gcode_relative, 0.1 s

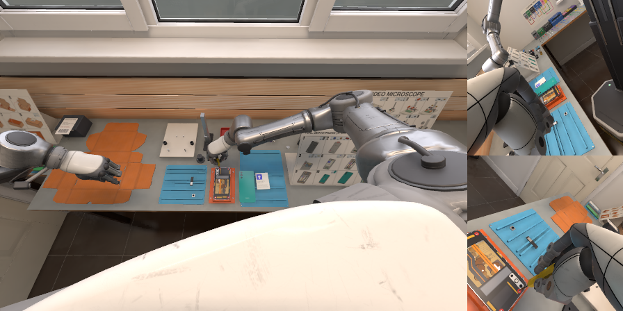R 504 -68 114, 4 3 -100, 5 100 4, 4, tips 17 38 133, 26 58 135, 8 59 135, -11 38 70. L 452 299 272, -6 -16 -98, 31 94 -17, 0, tips 23 -48 87, 19 -52 135, 6 -47 80, -11 -44 71. Base. Head -18 60. Camera 119 -20 829, 47 -16 -87, -31 -95 0

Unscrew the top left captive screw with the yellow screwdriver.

T1 G91 G1 X0.6 Y0.3 Z0.9 A0.1 B0.0 C6.1 S0.0
T2 G91 G1 X-0.1 Y0.5 Z-0.1
